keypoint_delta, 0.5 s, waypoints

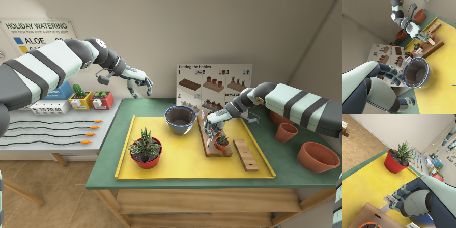R 165 435 382, -13 97 -19, -99 -11 8, 0, tips 12 36 104, 20 44 105, 5 45 105, -8 36 47. L -112 287 459, 8 99 7, -94 10 -33, 36, tips 13 -15 104, 20 -64 105, 5 -64 105, -8 -34 55. Base. Camera 550, 0 65 76, 100 0 0

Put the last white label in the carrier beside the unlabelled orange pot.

R497503500511500501510501501t507537473i494480488m499481488r500499501 L500500500504499501496500498t500500500i500500500m500500500r500500499 B500500500
